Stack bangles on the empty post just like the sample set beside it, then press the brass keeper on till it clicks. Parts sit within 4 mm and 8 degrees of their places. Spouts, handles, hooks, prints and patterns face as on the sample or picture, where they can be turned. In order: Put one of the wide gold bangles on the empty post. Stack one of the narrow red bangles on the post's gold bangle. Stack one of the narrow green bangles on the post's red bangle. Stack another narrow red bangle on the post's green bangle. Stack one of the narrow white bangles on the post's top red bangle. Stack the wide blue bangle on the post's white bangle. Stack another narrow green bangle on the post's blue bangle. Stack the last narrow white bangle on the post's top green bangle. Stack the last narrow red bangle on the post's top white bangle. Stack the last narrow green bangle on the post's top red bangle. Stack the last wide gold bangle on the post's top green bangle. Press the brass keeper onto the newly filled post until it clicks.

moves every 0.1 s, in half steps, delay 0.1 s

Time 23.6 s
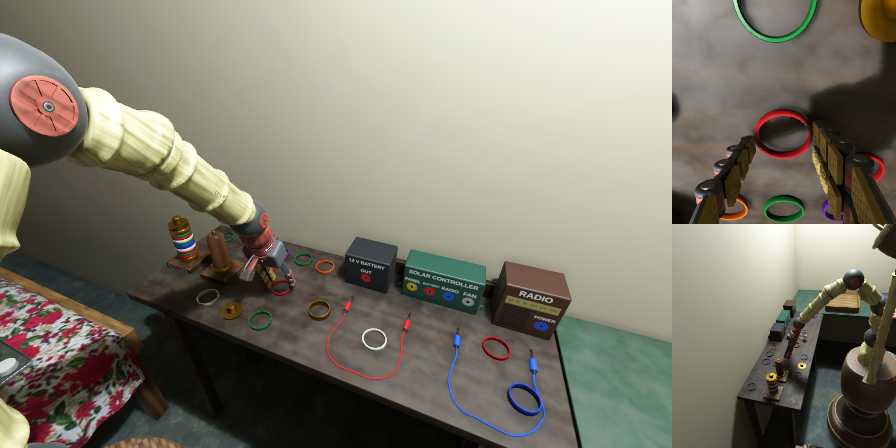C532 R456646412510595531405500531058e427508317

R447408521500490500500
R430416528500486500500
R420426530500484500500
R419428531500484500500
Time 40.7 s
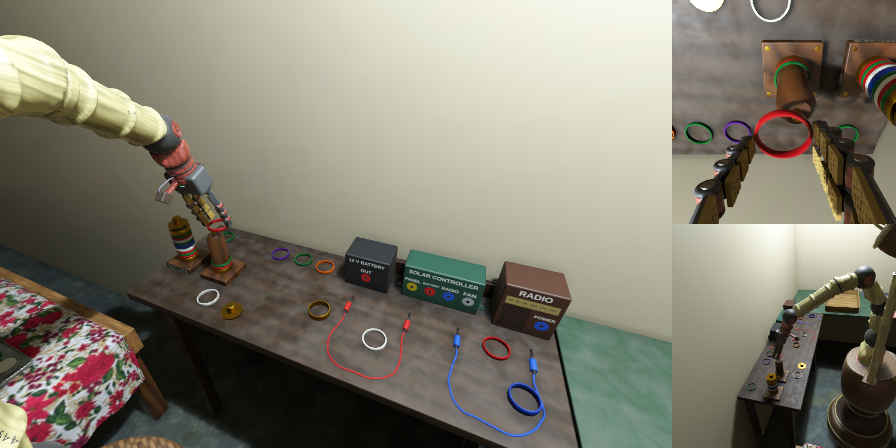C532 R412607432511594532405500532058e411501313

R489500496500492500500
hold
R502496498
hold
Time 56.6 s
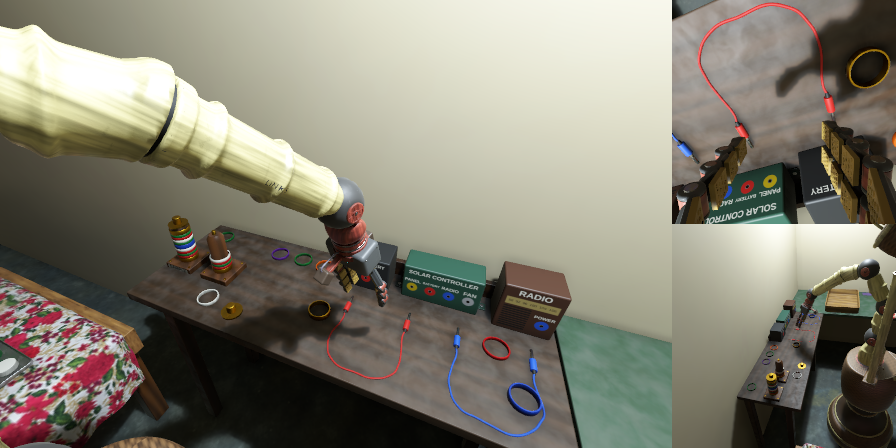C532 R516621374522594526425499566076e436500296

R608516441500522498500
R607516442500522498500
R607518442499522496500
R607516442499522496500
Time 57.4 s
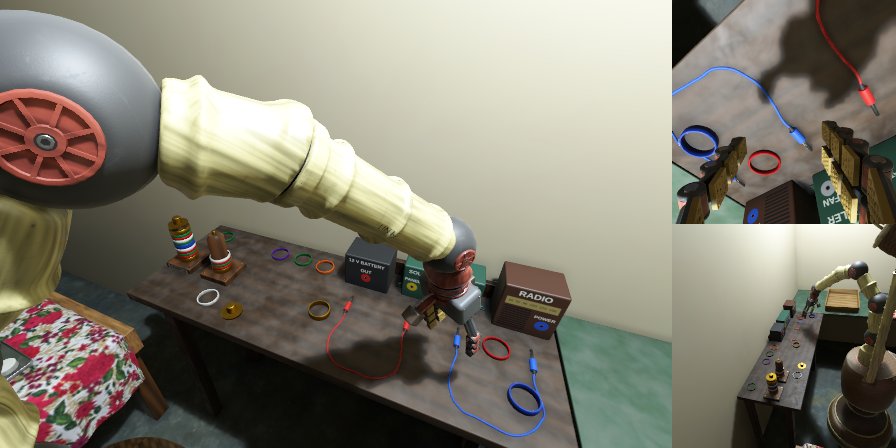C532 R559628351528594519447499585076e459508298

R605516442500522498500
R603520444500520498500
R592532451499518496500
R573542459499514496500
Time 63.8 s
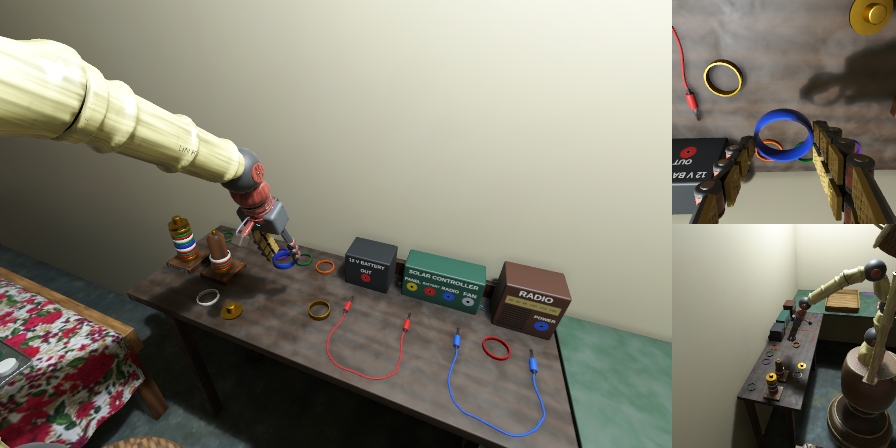C532 R461614403513593533406501535058e422498294

R397478556500478502500
R395478554500478502500
R395478556502480502500
R397478554503480504500
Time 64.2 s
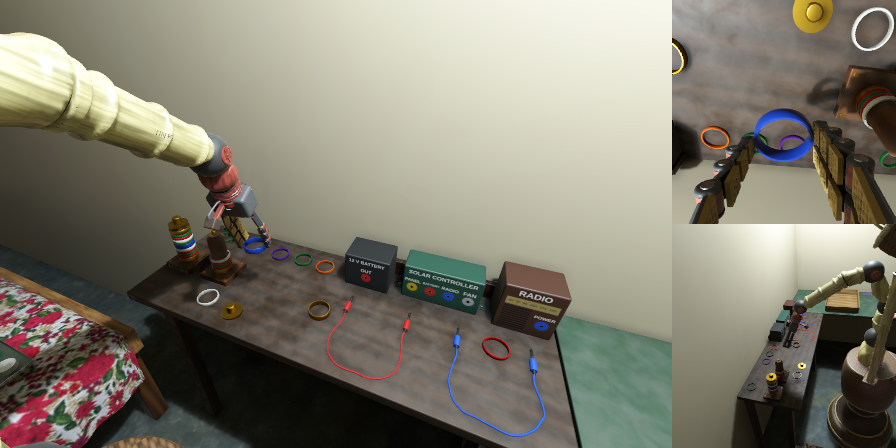C532 R440611415508594534402501521058e419498298

R397478554500480502500
R399478553500478502500
R404484550500480502500
R417488543502482502500
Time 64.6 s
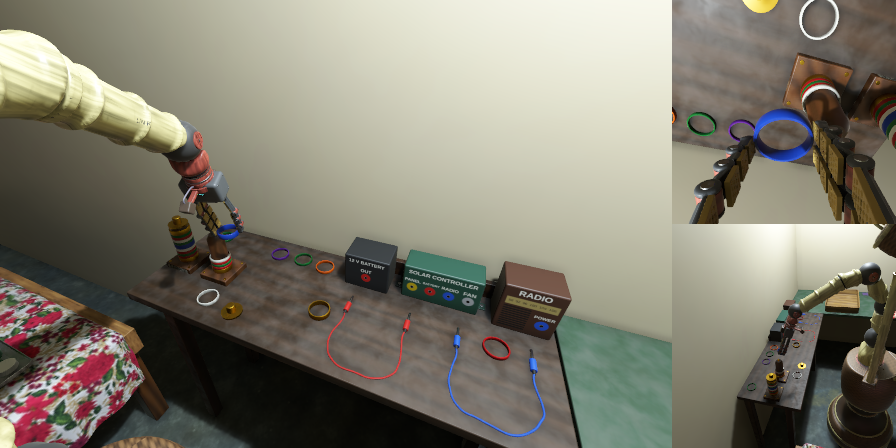C532 R420607425503594535400501507058e416499305

R439490531502488502500
R459494521502492502500
R481494508
R494496501500498502500
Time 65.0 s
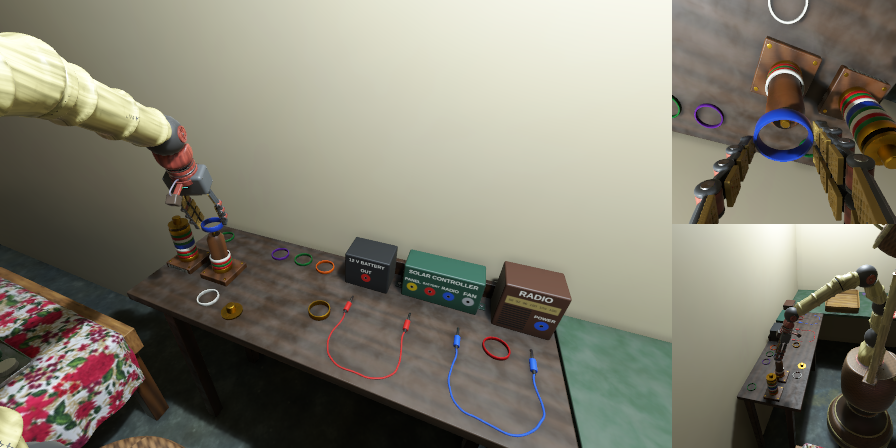C532 R409606432501594535400501500058e413500310

R500496498
hold
hold
hold
hold
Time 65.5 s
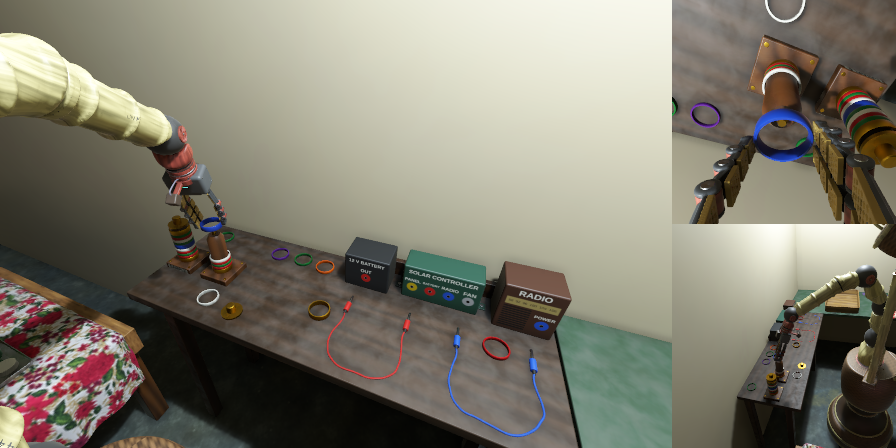C532 R408606432500594535400500499058e413500311

R503496495
hold
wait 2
R499508496
R499524494
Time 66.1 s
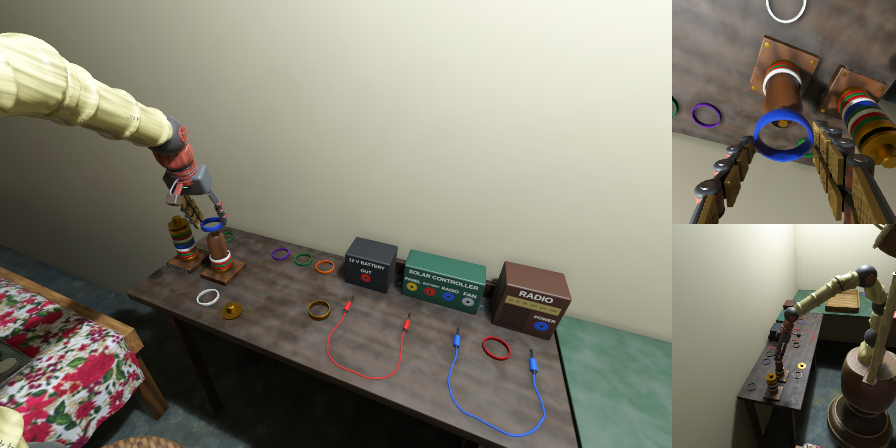C532 R409606432500594535400500499058e413500310

R501548494
R502562498
R500574498
R500574498
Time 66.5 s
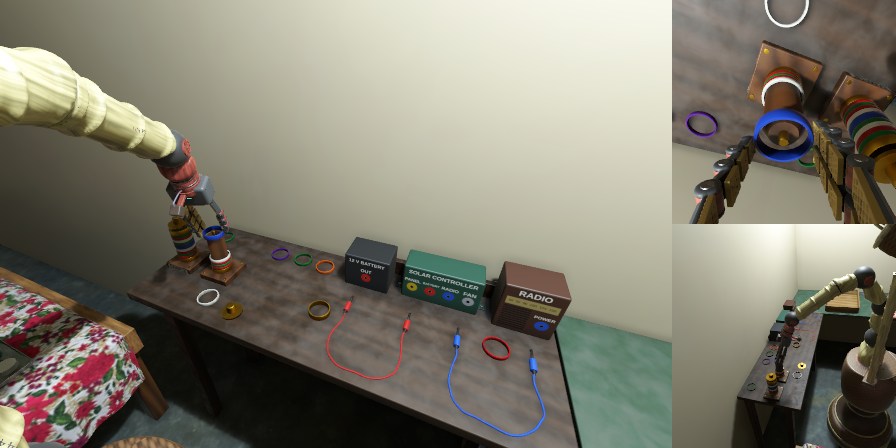C532 R409615431500594535400500499058e413502313

R499562496
R501546496
R499528496
R500516498500500500517
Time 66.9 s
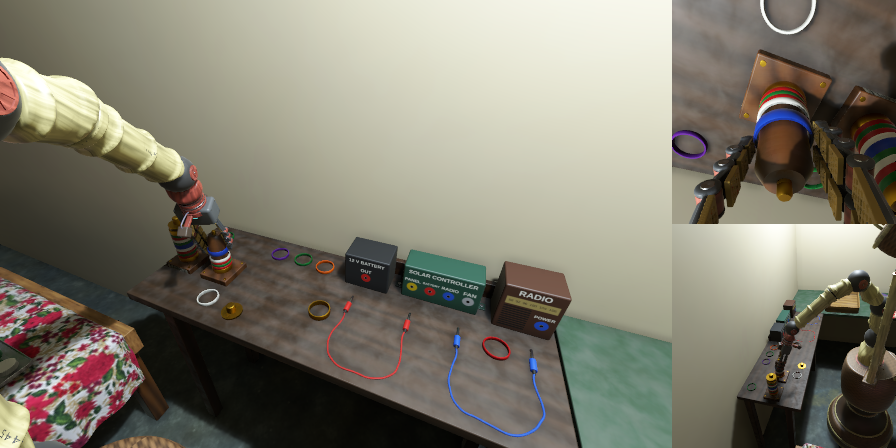C532 R409629431500594535400500499058e412506319

R500506498
hold
hold
hold
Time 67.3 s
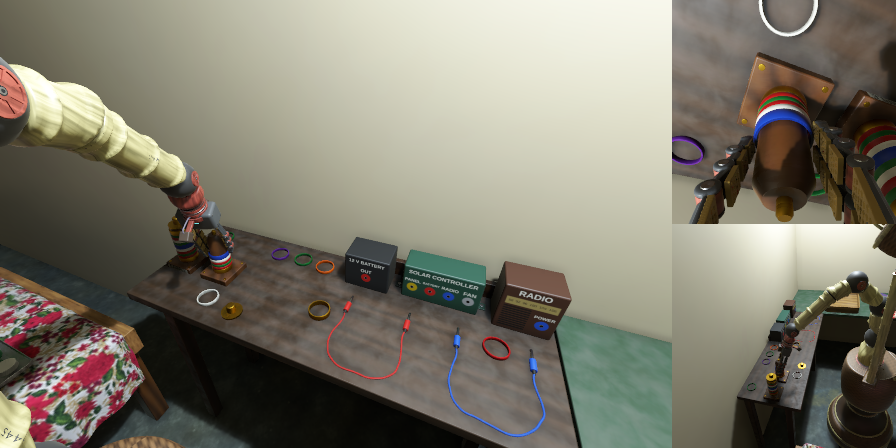C532 R409631431500594535400500499058e412507320

hold
hold
hold
hold
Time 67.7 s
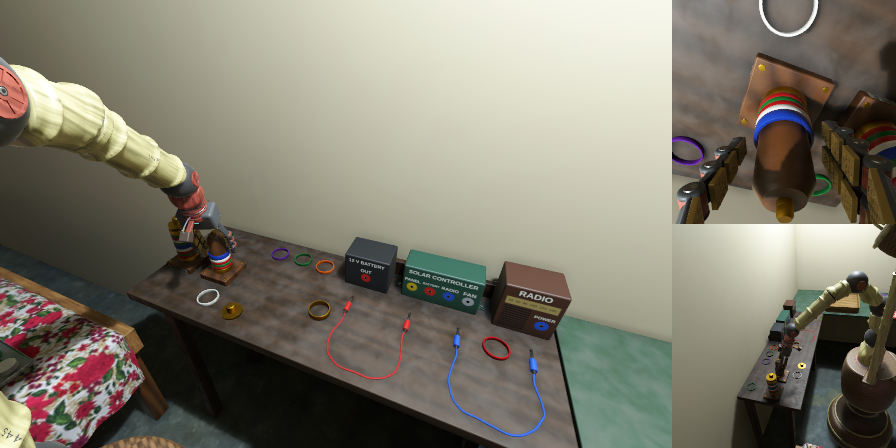C532 R409631431500594535400500499075e412507321

hold
R499478496
R501454496
R502420498
R508398498502498500500
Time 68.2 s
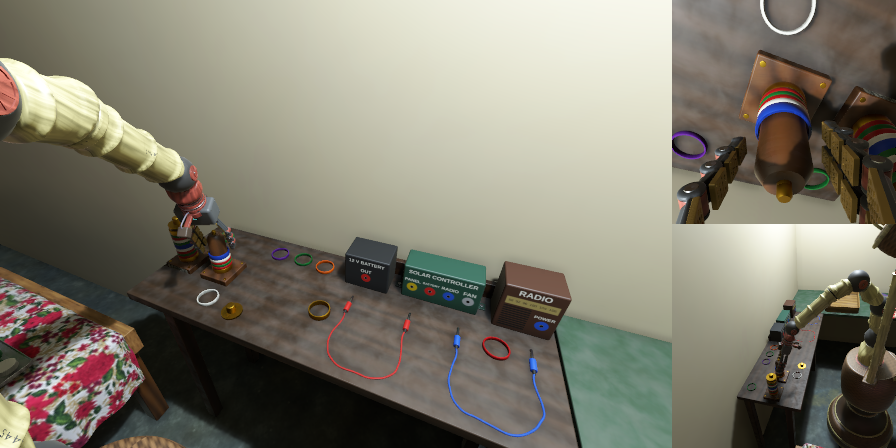C532 R409626431500594535400500499075e412505319

R523390503500494500500
R546402507500490500500
R575436517500484500500
R597476523500480500500
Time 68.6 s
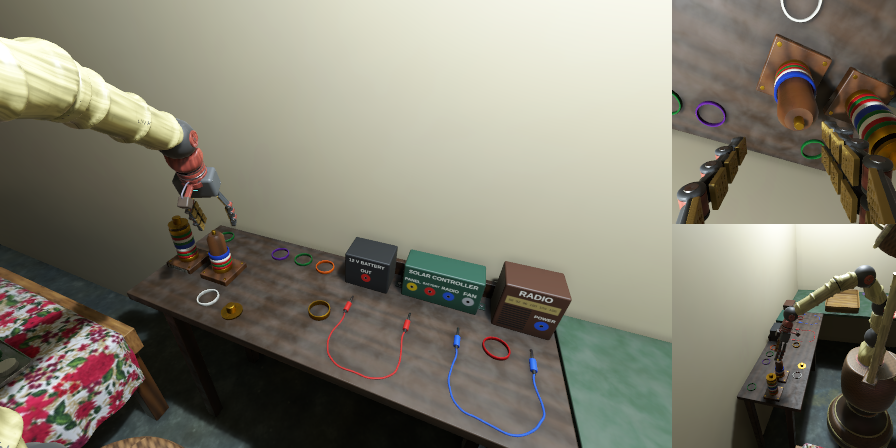C532 R415606433498593536400500494075e414501311

R603518524498478500500
R601542524500480500500
R596556521500480500500
R594558520502480498500
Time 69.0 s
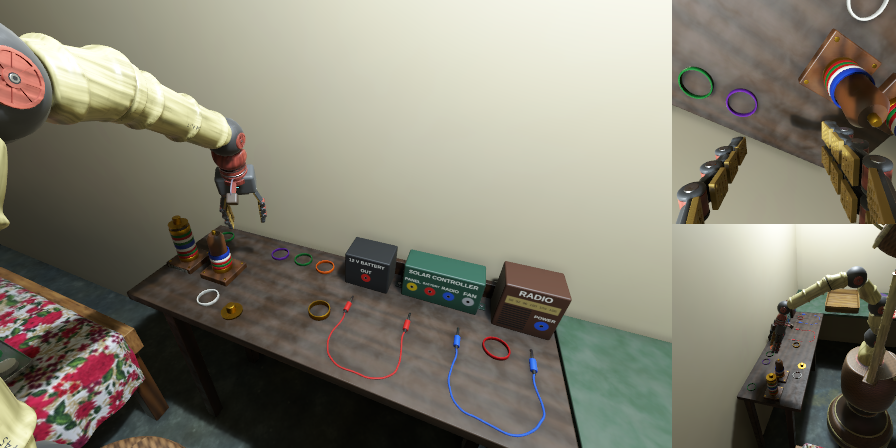C532 R435611438492594534402499480075e421504318

R593562518502480498500
R592562520502482498500
R592562520502482500500
R588564521502482500500
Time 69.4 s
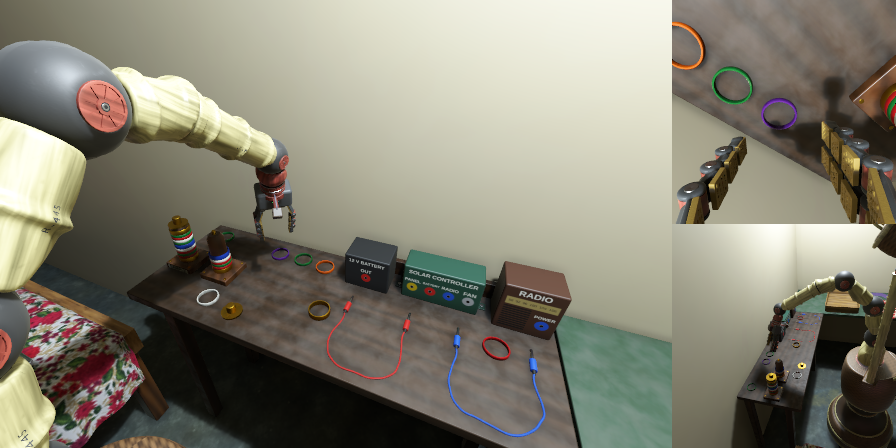C532 R454624443488594532406499466075e431511329

R575568515502484500500
R555566511502488498500
R531554504502494498500
R515536501
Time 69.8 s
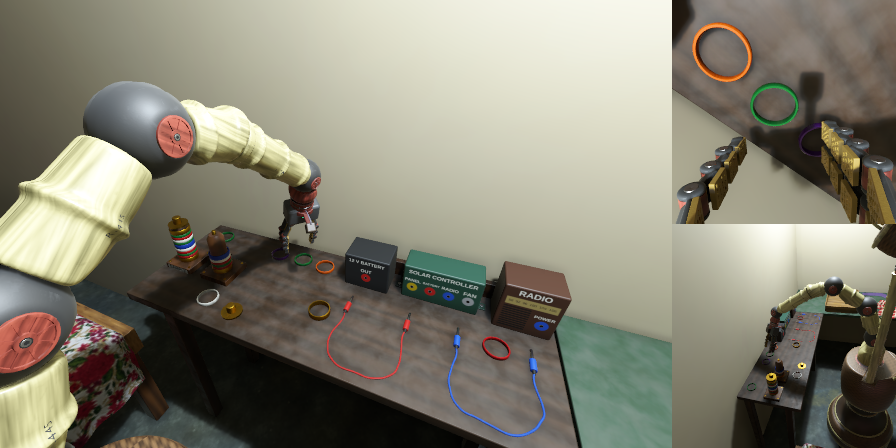C532 R468638446484594531410499456075e441521339

R506516499
R502504498500500500500
hold
hold
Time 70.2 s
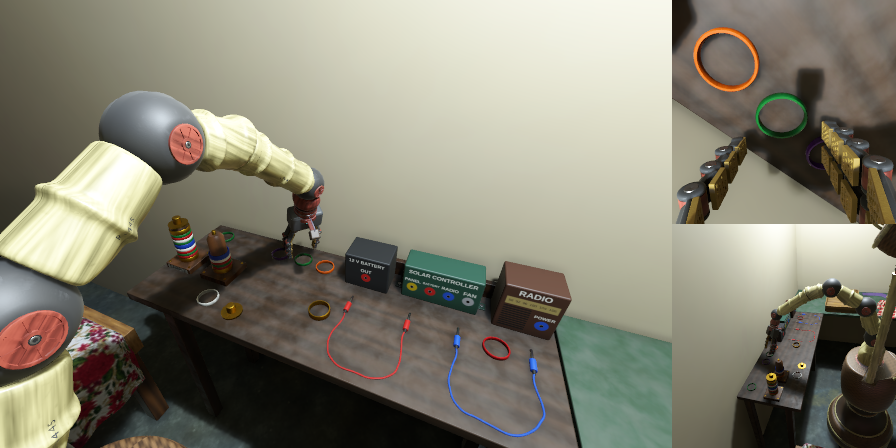C532 R469642446484594531410500456075e443523341

R503510495
R505524495
R503532493
R502526498502500500480
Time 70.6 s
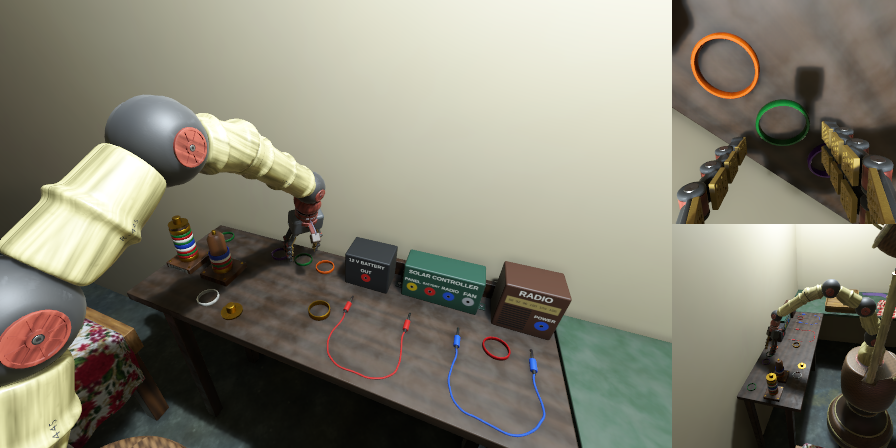C532 R469645446484594531410499456075e444525342

R499516496
R499508496
hold
hold
